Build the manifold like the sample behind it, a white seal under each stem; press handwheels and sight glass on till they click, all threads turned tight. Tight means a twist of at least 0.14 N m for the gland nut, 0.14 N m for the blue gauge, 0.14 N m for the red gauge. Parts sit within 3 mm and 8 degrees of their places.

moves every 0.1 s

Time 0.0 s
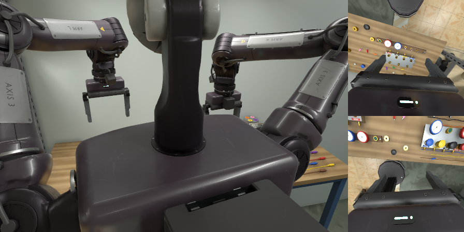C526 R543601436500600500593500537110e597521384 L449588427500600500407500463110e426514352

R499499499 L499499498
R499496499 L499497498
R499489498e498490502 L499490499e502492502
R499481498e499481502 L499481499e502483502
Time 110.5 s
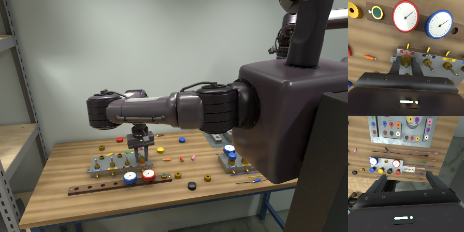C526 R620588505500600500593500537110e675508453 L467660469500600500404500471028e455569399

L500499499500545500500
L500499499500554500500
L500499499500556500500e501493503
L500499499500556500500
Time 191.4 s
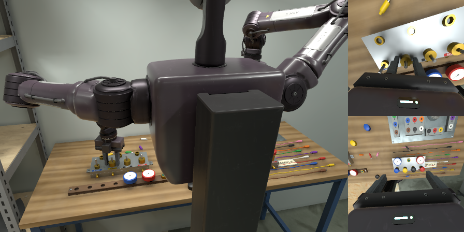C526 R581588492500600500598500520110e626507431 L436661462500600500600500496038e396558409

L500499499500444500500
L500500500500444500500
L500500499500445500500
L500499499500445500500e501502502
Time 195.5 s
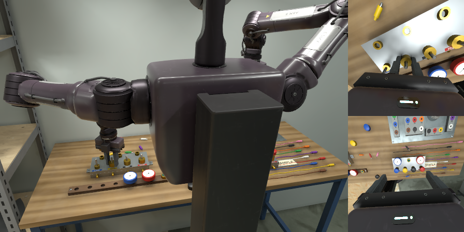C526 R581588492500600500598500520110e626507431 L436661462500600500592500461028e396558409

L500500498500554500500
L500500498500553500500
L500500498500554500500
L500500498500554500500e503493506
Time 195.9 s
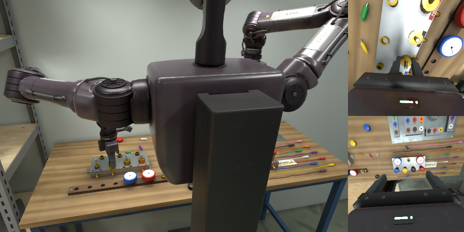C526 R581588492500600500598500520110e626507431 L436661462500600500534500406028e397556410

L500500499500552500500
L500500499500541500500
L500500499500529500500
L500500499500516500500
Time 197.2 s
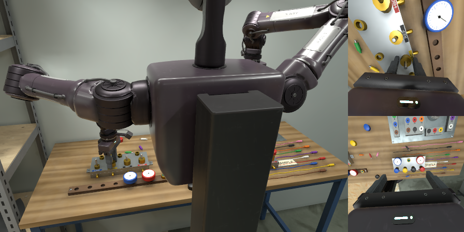C526 R581588492500600500598500520110e626507431 L436661462500600501479501402038e397553411

hold
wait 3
L500493499
L500485499500500500506
L500473499
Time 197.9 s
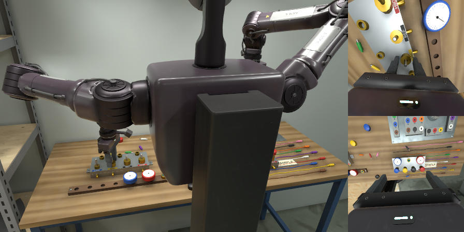C526 R581588492500600500598500520110e626507431 L436658462500600500479500402038e397552410

L500464500500497500500
L497466506500487500500e500487497
L494475512500477500500e503488504
L491489518499466500500e505497512
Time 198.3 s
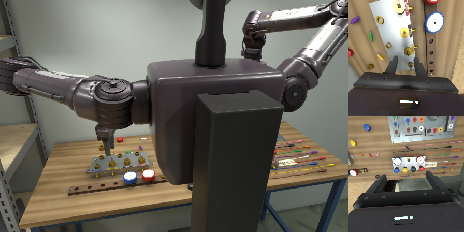C526 R581588492500600500598500520110e626507431 L434644465500600501498501400044e396547408

L488500522499457500500e505502514
L487504523500454500500
L487504523500454500500
L488504523500453500500
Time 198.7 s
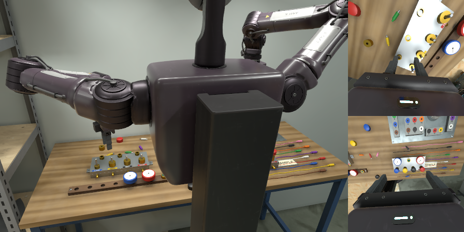C526 R581588492500600500598500520110e626507431 L429645475500600500561499421044e398549413

L488504523501453501500
L488504524501454501500
L487504524501454500500
L487504523500453500500e510506518
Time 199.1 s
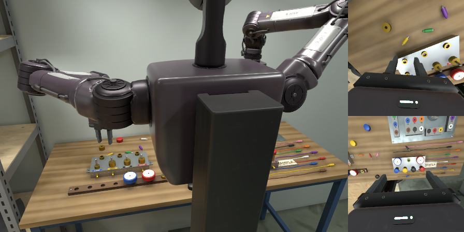C526 R581588492500600500598500520110e626507431 L423647486500600500598500481044e402553420

L488504523500453500500e511506519
L488504524501453500500e513507519
L487504523500453501500e513510520
L488503522500454500500e516506521
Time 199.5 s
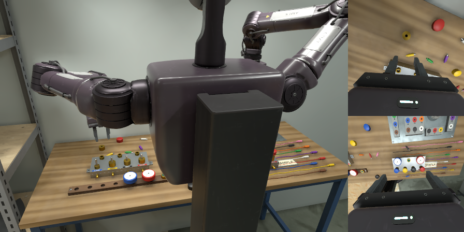C526 R581588492500600500598500520110e626508431 L417650497500600500586500551044e407556428

L488504522500455500500e519506523
L489504521501458501500e519509521
L491508517500465501500e520513520
L494516511500477500500e518516516
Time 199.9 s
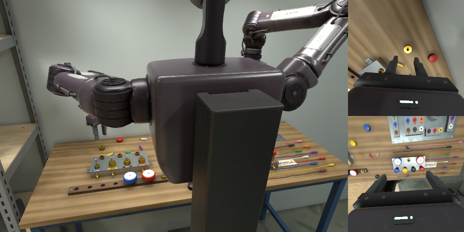C526 R581588492500600500598500520110e626507431 L412652507500600500540500592044e414559436

L497522505501488500500e513516511
L499518501
L500512498
L500505498
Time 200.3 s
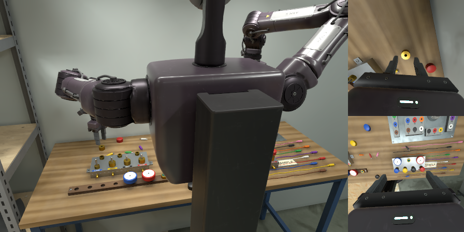C526 R581588492500600500598500520110e626507431 L411661508500600500530500596044e417564439

hold
hold
hold
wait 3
L500503498500495500500
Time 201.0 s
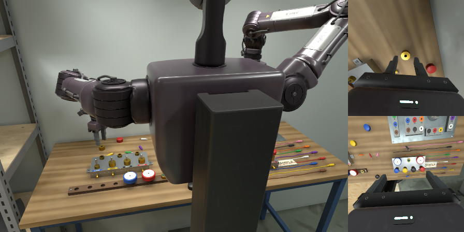C526 R581588492500600500598500520110e626507431 L411661508500600500530500595044e417564439

L500508498500489500500
L501514498500486500500
L500518498500485500500
L500517497500490500500
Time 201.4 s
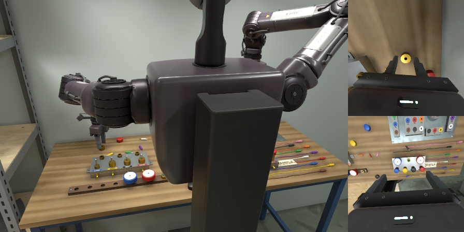C526 R581588492500600500598500520110e626507431 L411667508500600500511500599044e419569440

L500511498
L501505499
L501501498
hold
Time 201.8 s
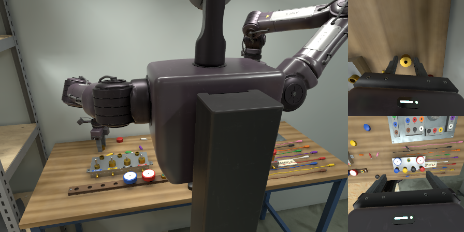C526 R581588492500600500598500520110e626507431 L411670508500600500508500600044e421571440

L500499498500500500479
L500499498
hold
hold
hold
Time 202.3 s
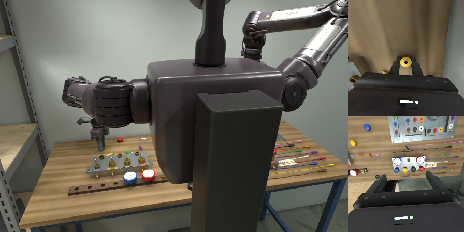C526 R581588492500600500598500520110e626507431 L411670508500600500508500600028e421571440

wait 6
L500498497
hold
L501499498
hold
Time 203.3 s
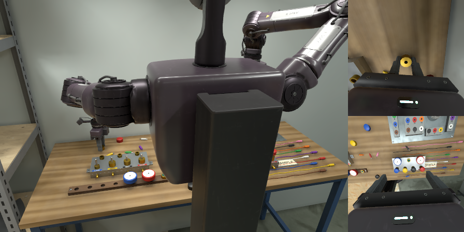C526 R581588492500600500598500520110e626507431 L411670508500600500508500600028e420570440

L501498498
L500492498
L500484498
L501471498
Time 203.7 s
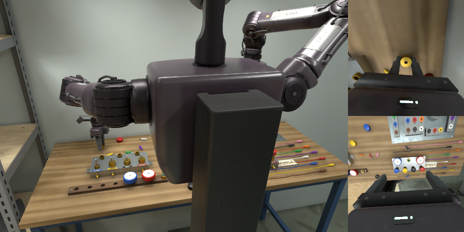C526 R581588492500600500598500520110e626507431 L411667508500600500508500600028e419569439

L501460496500498500500
L502457487500489500500e482476488
L504460477500479500500e477473480
Re497498504 L506471464500467500500e475473472
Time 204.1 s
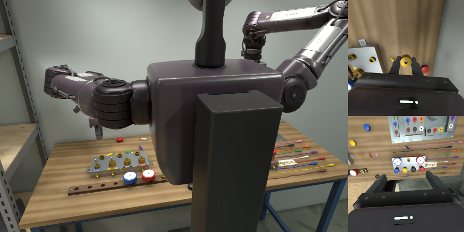C526 R581588492500600500598500520110e626508431 L412650503500600501491499600028e410558432

L509482454500457499500e475476466
Re497499503 L510488449499453499500e477485464
L510487450499452499500e480493463
L509488451499453500500e483496463
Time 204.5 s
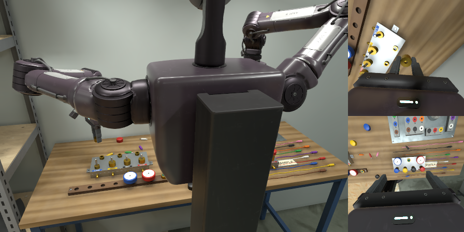C526 R581588492500600500598500520110e626507431 L416643482500600500430499571028e398551414

L509487455500456500500e486495464
L508490460500461499500e490500469
L507493467499467499500e493501476
L505503476499477500500e496505486
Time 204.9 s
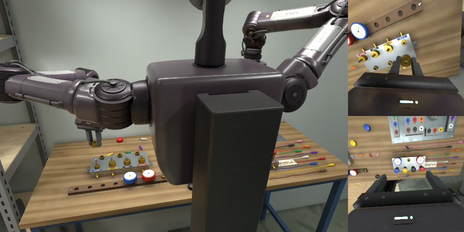C526 R581588491500600500598500520110e626507431 L419639465500600500402500519028e393550399

L503513485500486500500e498507493
L502515492500493500500
L501511497
L500505499
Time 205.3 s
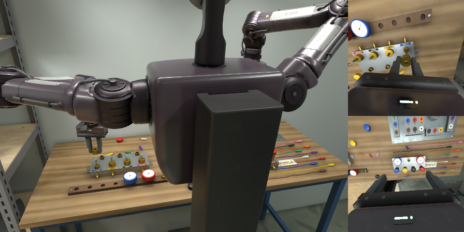C526 R581588492500600500598500520110e626507431 L420644461500600500400500506028e393552397

hold
L501499499
hold
hold
hold
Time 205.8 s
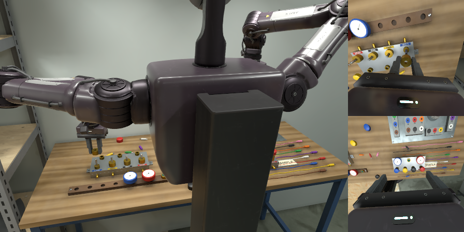C526 R581588492500600500598500520110e626507431 L420645461500600500400500506028e393552397

L500499500
L501500501
hold
hold
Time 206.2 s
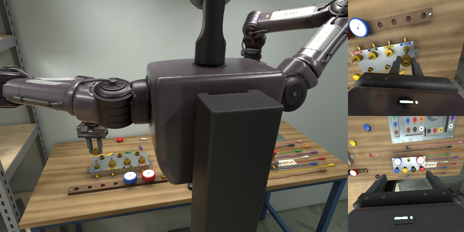C526 R581588492500600500598500520110e626507431 L420645461500600500400500506028e393552397

hold
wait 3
L500504496
L499509493500499500500
L499513492
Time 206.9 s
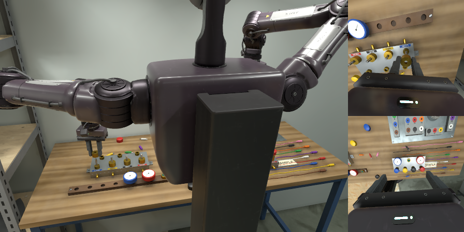C526 R581588492500600500598500520110e626507431 L420648460500600500400500505028e393553396

L500515494
L500514497
L501509499
L501504499
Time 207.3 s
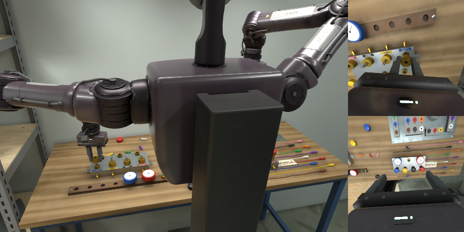C526 R581588492500600500598500520110e626507431 L420653459500600500400500505028e393555397

hold
hold
L500505499
L500511499
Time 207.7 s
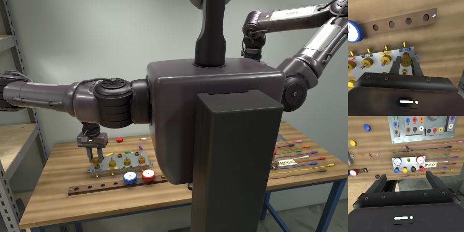C526 R581588492500600500598500520110e626507431 L420655459500600500400500505028e393555397

L500511499
L501509499
L501507499
L501505499
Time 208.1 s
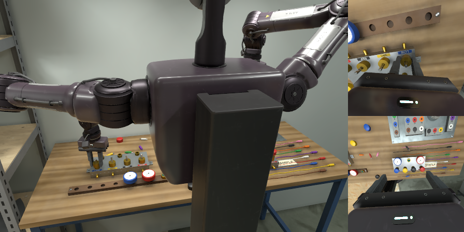C526 R581588492500600500598500520110e626507431 L420659459500600500400500505028e393557398

L500502499
hold
hold
L500500498500524500500e501496502
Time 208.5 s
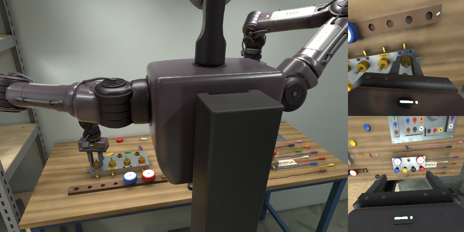C526 R581588492500600500598500520110e626507431 L420660459500600500401500510028e393557399

L500500498500549500500
L500500499500556500500
L500500499500557500500
L500500499500557500500
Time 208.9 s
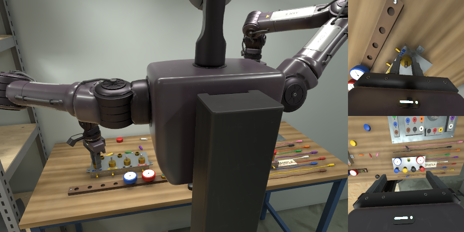C526 R581588492500600500598500520110e626507431 L420660459500600500443500582028e393556399

L500500499500557500500
L500499499500557500500
L500499499500557500500
L500499499500557500500
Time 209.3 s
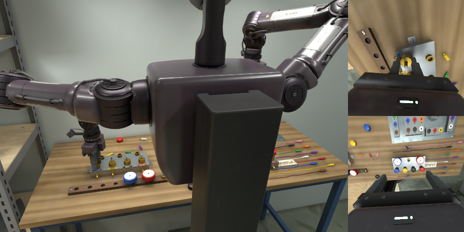C526 R581588492500600500598500520110e626507431 L420660459500600500525500597028e393555399

L500499499500557500500
L500499499500556500500
L500499499500556500500e500504501
L500499499500557500500
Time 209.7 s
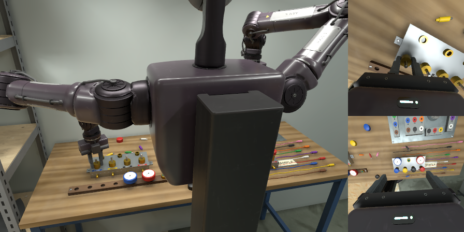C526 R581588492500600500598500520110e626507431 L420660459500600500590500544028e393555399

L500499499500557500500
L500499499500557500500
L501499499500557500500
L501499499500557500500
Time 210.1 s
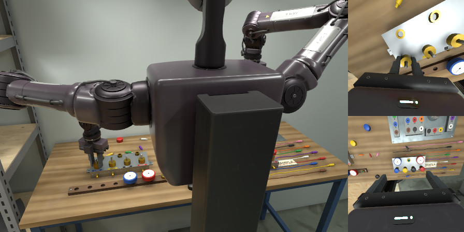C526 R581588492500600500598500520110e626508431 L420660459500600500591500459028e393555400

L501499499500557500500
L500499499500557500500
L500499499500553500500e499504500
L500499498500533500500
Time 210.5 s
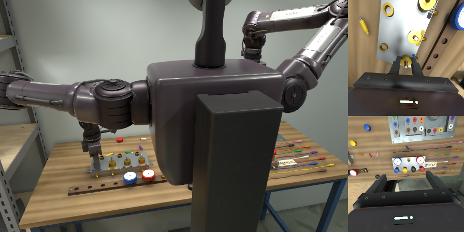C526 R581588492500600500598500520110e626507431 L420660459500600500535500406028e393555399

hold
L500499499500502500500
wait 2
L500499499500500500510
hold
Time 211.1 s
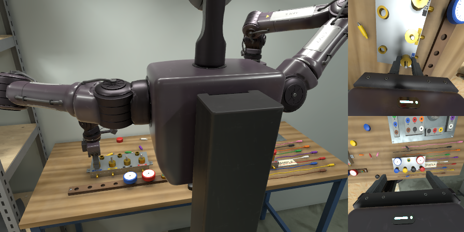C526 R581588492500600500598500520110e626507431 L420660459500600500530500405028e393556399

hold
hold
L501499499500496500500
L501499499500475500500
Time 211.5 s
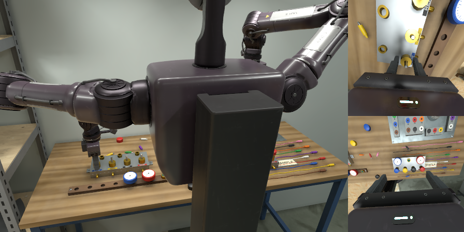C526 R581588492500600500598500520110e626507431 L420660459500600500533500406038e393556399

L501499499500454500500
L500499499500445500500
L500500499500443500500
L500500499501443500500
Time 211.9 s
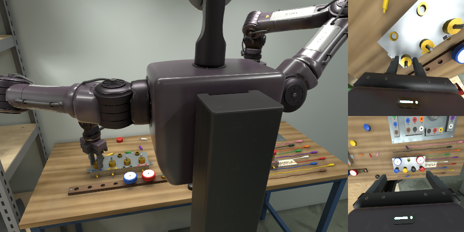C526 R581588492500600500598500520110e626507431 L420660459500600500590500456038e393558398

L500499499500443500500
L501499498500443500500e501501504
L501499499500443500500
L501499500500443500500
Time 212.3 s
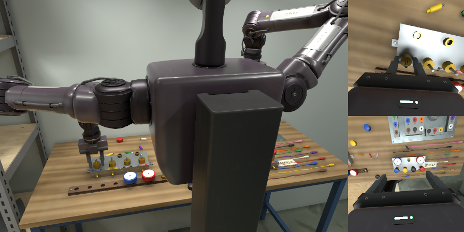C526 R581588492500600500598500520110e626507431 L420660459500600500592499540038e393559397

L500500499500443500500
L500499499500443500500
L501499499500443500500e501501504
L501499499500443500500
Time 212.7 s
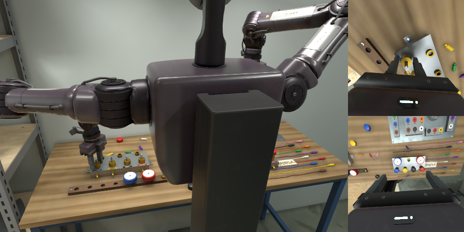C526 R581588492500600500598500520110e626507431 L420660459500600500528500596038e393560397

L501499499500444500500
L500500498500443500500
L500499499500443500500
L500499500500443500500e501502504
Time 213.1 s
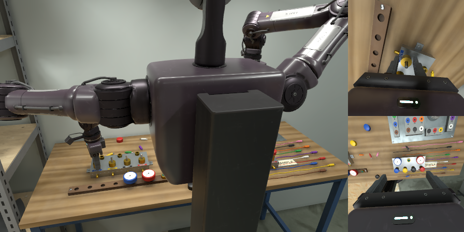C526 R581588492500600500598500520110e626507431 L420660459500600500445500583038e393562396

L500499499500443500500
L501499500500443500500
L501500499500443500500
L501500499500443500500e500500502
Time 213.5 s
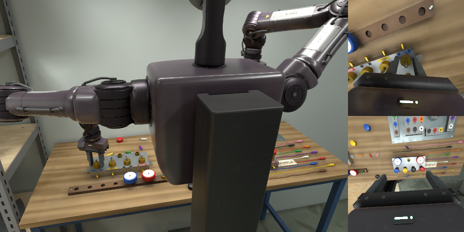C526 R581588492500600500598500520110e626507431 L420660459500600500401500511038e393563396

L500499499500443499500
L500498499500443499500
L500499498500447500500
L501500499500467500500
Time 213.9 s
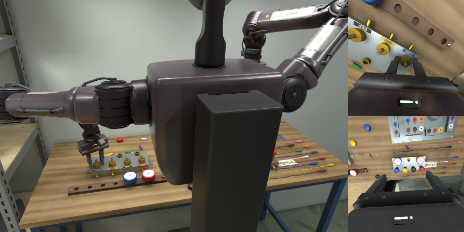C526 R581588492500600500598500520110e626507431 L420660459500600500426500433038e393564396

hold
hold
L500499499500500500500
hold
L500499499500500500485
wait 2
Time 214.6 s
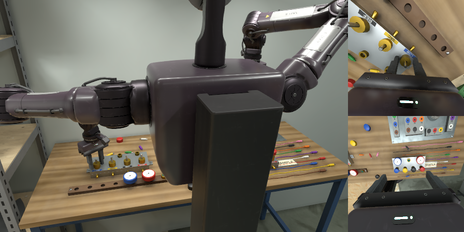C526 R581588492500600500598500520110e626507431 L420660459500600500433500426038e393564396

hold
hold
hold
L500499499500504501500
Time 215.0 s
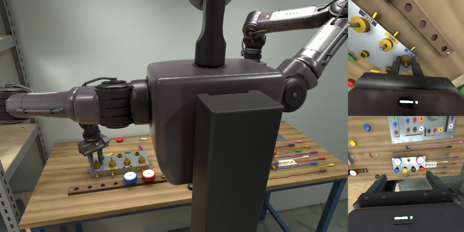C526 R581588492500600500598500520110e626507431 L420660459501600500433500426029e393564396

L500499499500524501493
L500499499500546500504e500495503
L500499499500555500500
L500499499500557500500
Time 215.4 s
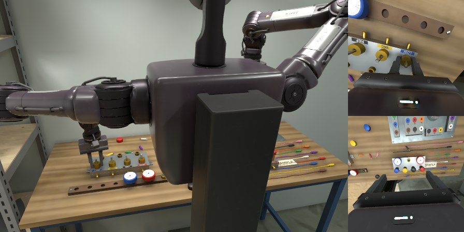C526 R581588492500600500598500520110e626507431 L420660459500600500403500475029e393563396

L500499499500557500500
L500499499500557500500
L500499499500557500500
L500499499500557500500e500496503
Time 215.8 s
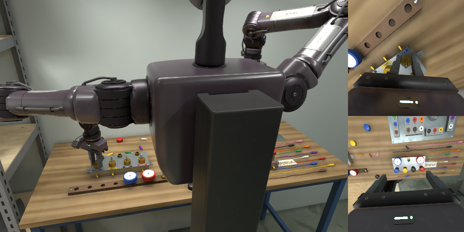C526 R581588492500600500598500520110e626507431 L420660459500600500418500558029e393563397

L500499499501557500500
L500499499500557500500
L500499499500557500500
L500499499501557500500e500495502
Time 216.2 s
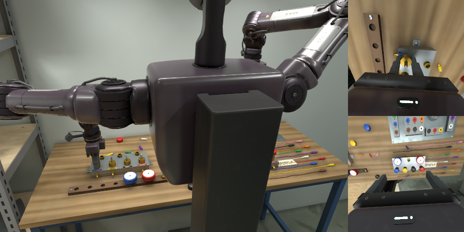C526 R581588492500600500598500520110e626507431 L420660459500600500491500600029e393561397

L500499499500557500500
L500499499500557500500
L500499499501558500500
L500499499501558500500
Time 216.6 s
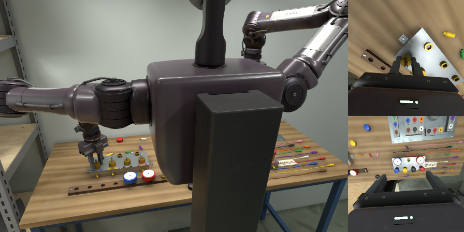C526 R581588492500600500598500520110e626507431 L420660459500600500571500570029e393560397

L500499499500557500500e500495503
L500499499500557500500
L500499499501557500500
L500499499501557500500
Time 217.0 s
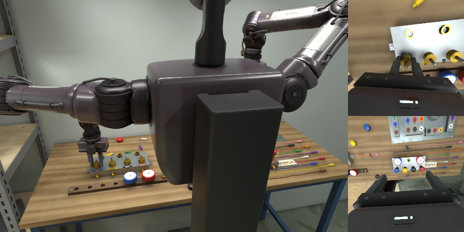C526 R581588492500600500598500520110e626507431 L420660459500600500600500491029e393559398

L500499499500557500500e500495504
L500499499500557500500
L500499499500557500500
L500499499500553500500
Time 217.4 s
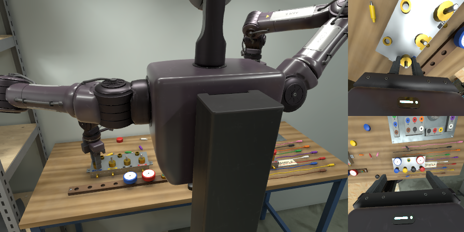C526 R581588492500600500598500520110e626507431 L420660459500600500557500418029e393557398

L500499499500533500500
hold
L500499499500502500500
hold
